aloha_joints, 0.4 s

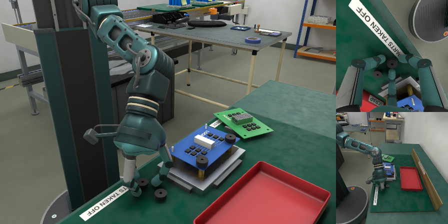R joints -10 19 57 -39 -59 -106, 509 17 29, 0 0 -100, -67 74 0, 36, tips 0 -27 153, 23 13 153, -23 13 152. Torso joints 835. Base. Camera 944 -140 428, -80 40 -46, 45 90 0
[-0.179, 0.324, 1.001, -0.689, -1.025, -1.852, 0.25, 0.000, -0.027, 0.153, 0.023, 0.013, 0.153, -0.023, 0.013, 0.152, 0.835, 0.000, 0.000, 0.000]

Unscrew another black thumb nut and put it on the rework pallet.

[-0.182, 0.304, 1.119, -0.663, -1.121, -1.892, 0.25, 0.000, -0.027, 0.153, 0.023, 0.014, 0.153, -0.023, 0.013, 0.152, 0.835, 0.000, 0.000, 0.000]
